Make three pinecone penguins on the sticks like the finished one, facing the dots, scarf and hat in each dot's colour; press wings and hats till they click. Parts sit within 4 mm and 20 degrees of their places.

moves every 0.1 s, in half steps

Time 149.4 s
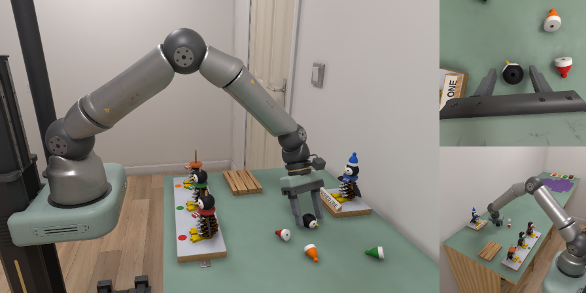C520 R562616418520590461411500454060e481507426

R500514500
R500504500
hold
hold
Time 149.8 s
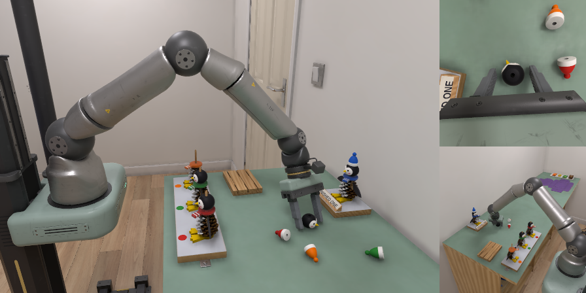C520 R562617418521590461411500454060e481508426

R500500500500500500473
hold
hold
hold
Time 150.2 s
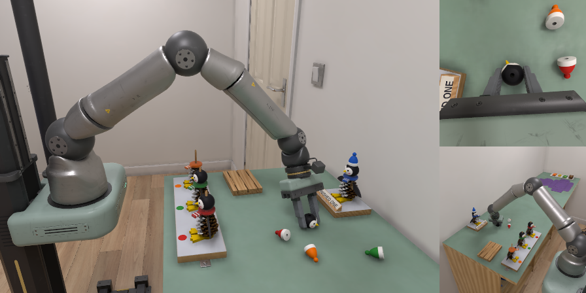C520 R562617418521590461411500454038e481508426

R498496501
R486474508500502500500
R471452519500506500500
R446444532500526500500
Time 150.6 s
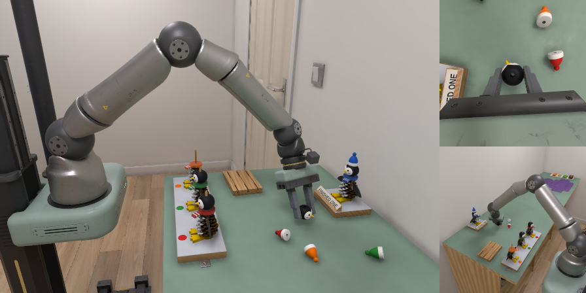C520 R557610421519590461409501458038e478503427

R426450540500550500500
R421458544499564503500
R422464542499568503500
R424466541501570502500
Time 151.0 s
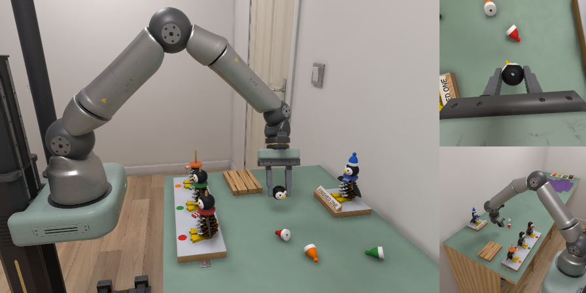C520 R540601430499590456400501504038e471495435

R425466543501570502500
R425468545501570502500
R425468545498570501500
R426468546498570501500
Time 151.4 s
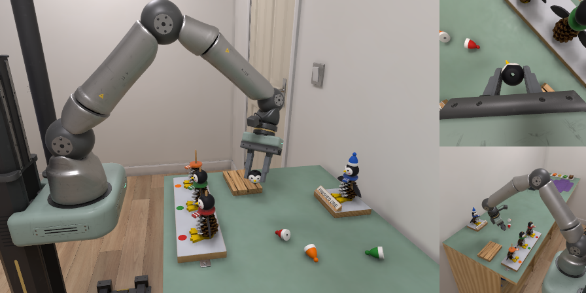C520 R523594440477590463416501554038e466491439

R427468548501570502500
R428468546501570502500
R428468546501570502500
R430468549501570502500
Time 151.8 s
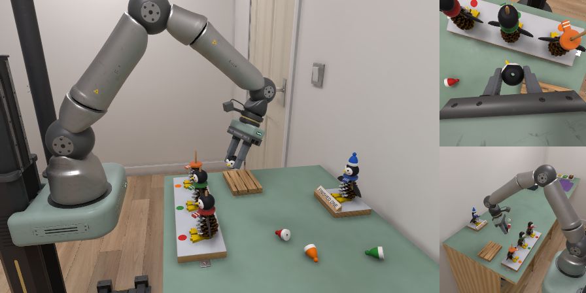C520 R509588449463590477449501586038e459485441

R430466551500570500500
R430468551500570500500
R430470549501568502500
R427474553501558502500
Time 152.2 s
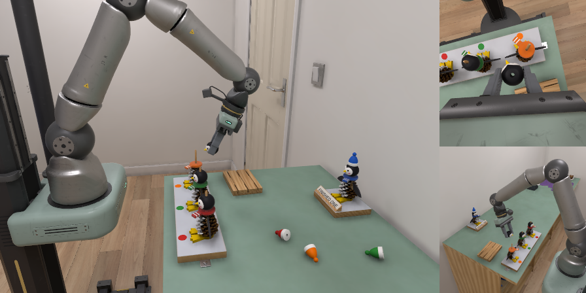C520 R492580462456590502505501600038e447477440

R423478554500542500500
R439492541500522500500
R464504522501508502500
R487510510
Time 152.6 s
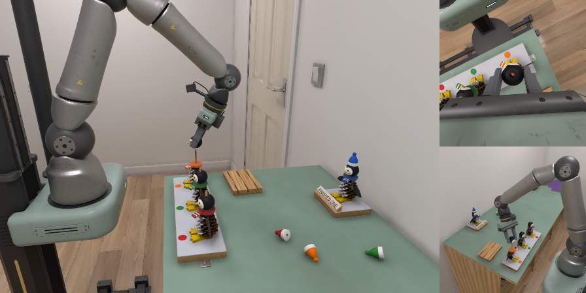C520 R480579470457590508520501598038e437473441

R497508503
R500506500
hold
hold
hold
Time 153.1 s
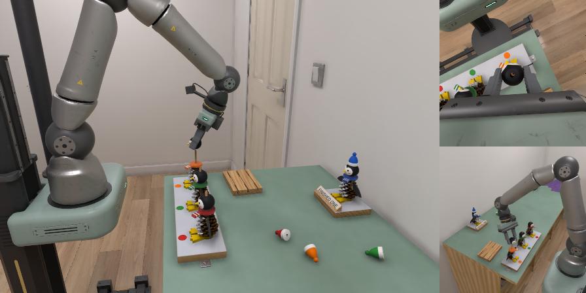C520 R480580470457590508520501598038e437473441

R502504499501500497500
R502510499
R500512500
R500514500
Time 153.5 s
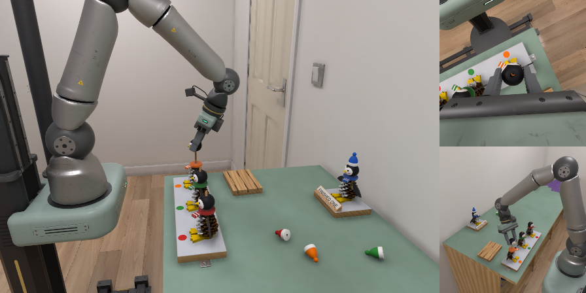C520 R480582470458590509520500598038e438473441

R500520500
R500526500
R500530500
R500530500
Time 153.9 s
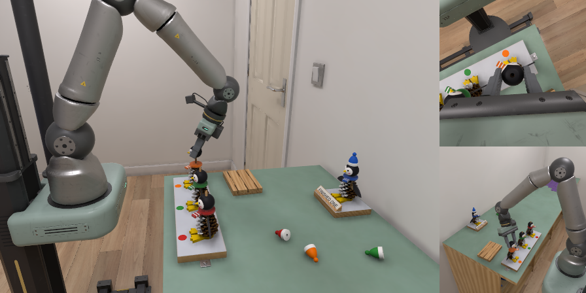C520 R480588470458590509520500598038e441475441

R500526500
R500522500
R500516500
R500510500
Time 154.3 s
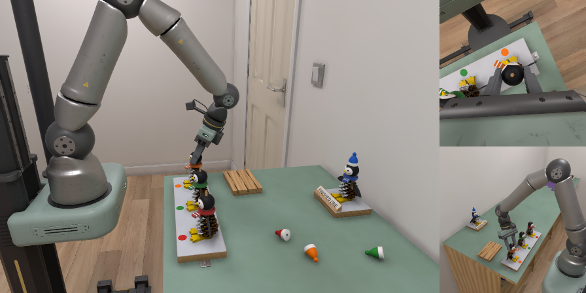C520 R480592470458590509520500598038e444476442

R500504500
hold
hold
R500500500500500500518
hold
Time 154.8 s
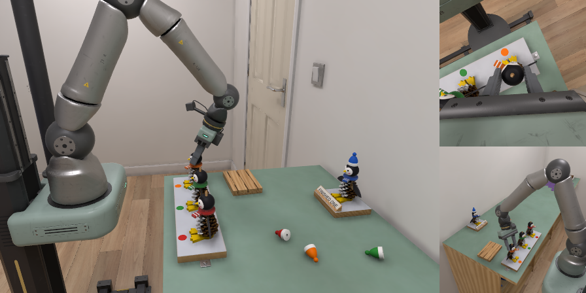C520 R480593470458590509520500598054e445476442

hold
hold
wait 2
R514474496
R530448489499502498500
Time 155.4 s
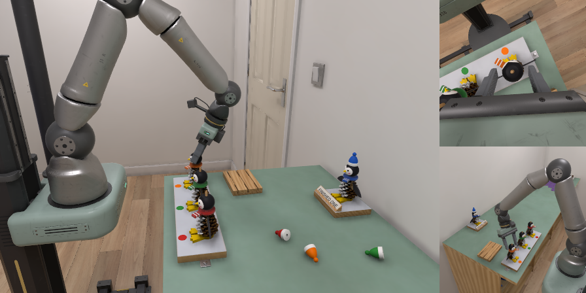C520 R483589469458590509520500598056e444476442

R553444471496508486500
R574454454493516473500
R582482437487522460500
R584510426483526451500
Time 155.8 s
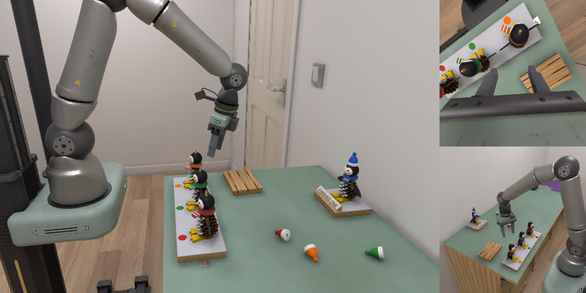C520 R499582458482598506533501594056e437473439

R579530419479530446500
R575538416475530446500
R575540416472530449500
R573538417469530452500
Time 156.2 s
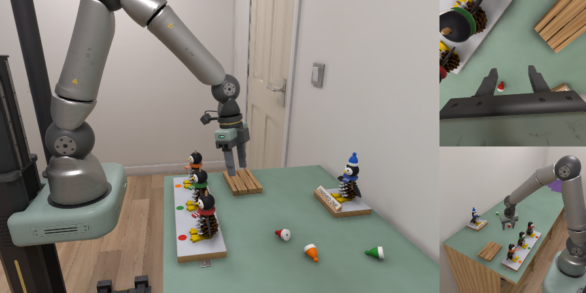C520 R516590439520597486555501584056e436472440

R565536423468528455500
R559532429469524459500
R555530431469522463500e546546609
R552528432468522466500e548570640
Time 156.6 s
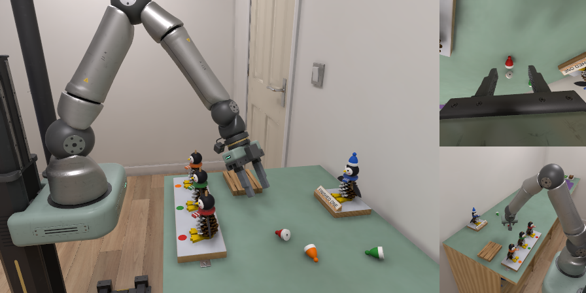C520 R529597422541582459570500572056e445479456

R550524438470522469500e550600664
R551522437474518474500e552622654
R554524434479512481500
R541522448486508488500
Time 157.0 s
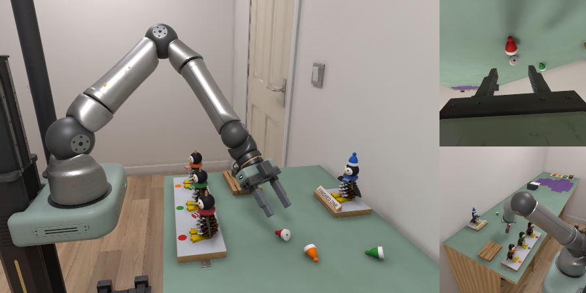C520 R540602408547566441578500563056e457502484

R524516468
R511508485
hold
hold
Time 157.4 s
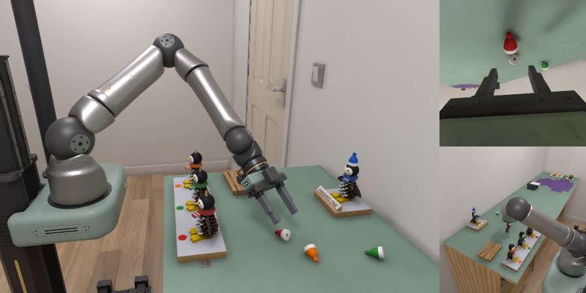C520 R542603405548564440578500562056e461509487

hold
R500526500500500500494
R499550498
R502554499
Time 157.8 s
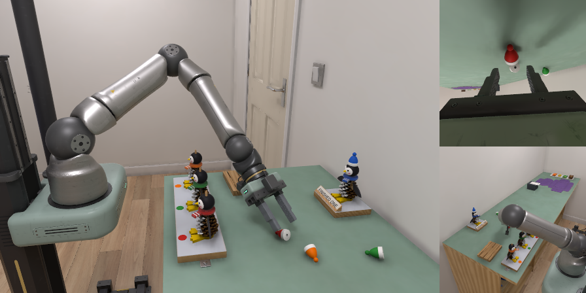C520 R542610405548564440578500562050e463516491

R500544500
R500534500
R500524500
R499512498
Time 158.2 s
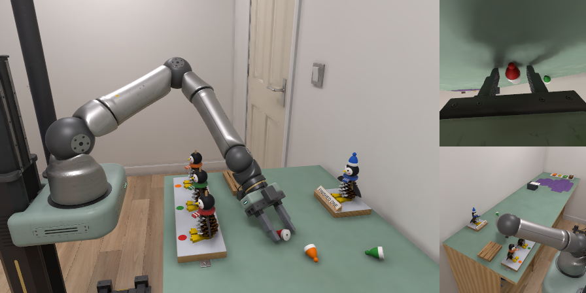C520 R542617405548564440578500562050e466526496

hold
hold
R500500500500500500460
R500500500500500500460
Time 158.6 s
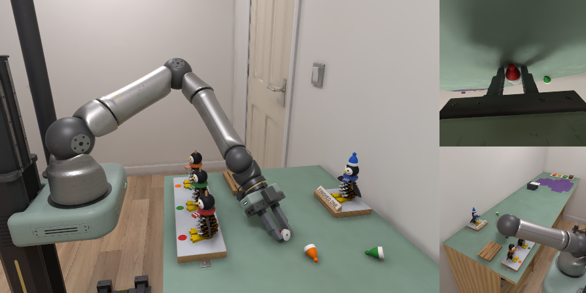C520 R542617405548564440578500562027e466527496

R500500500500500500471
hold
R498496501
R488472498503500503500
R476450495508500508500
